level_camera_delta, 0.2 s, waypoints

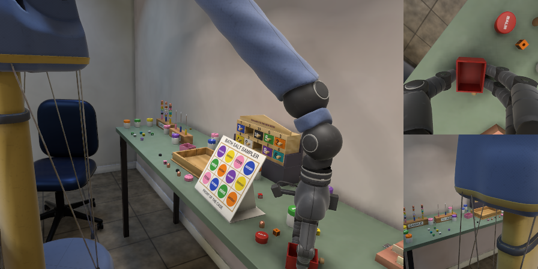R 246 410 538, 0 100 0, 35 0 94, 48, tips 0 -37 176, 15 34 178, -15 34 178. Base. Camera 442, 1 26 97, 100 -4 0

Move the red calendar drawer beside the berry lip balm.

R500495500500500500502t500498500i500502500m500502500 B500500500
